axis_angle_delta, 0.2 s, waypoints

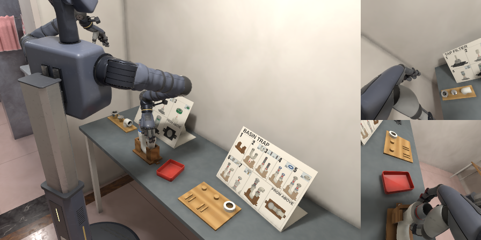R 367 -144 143, 0 -1 -100, -78 -63 0, 47, tips 15 17 124, 23 78 125, 7 79 125, -10 43 56, -22 42 51. L 484 273 546, 0 0 -100, -100 0 0, 96, tips 15 12 123, 21 -106 124, 4 -106 125, -13 -107 122, -28 -104 102. Base. Camera -703 -885 1001, 77 41 -50, 48 -87 3

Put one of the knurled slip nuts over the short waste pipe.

right position: 0.0 -0.1 -0.1; rotation: 0.02 0.00 -1.00 26.6; gripper: 3.2; thumb: 0.2 1.7 -0.3; index: -0.1 -1.0 -0.1; middle: 0.0 -1.1 -0.2; ring: 0.0 0.0 0.0; little: 0.0 0.0 0.0
left position: 0.1 -0.1 0.0
base: 0.0 0.0 0.0
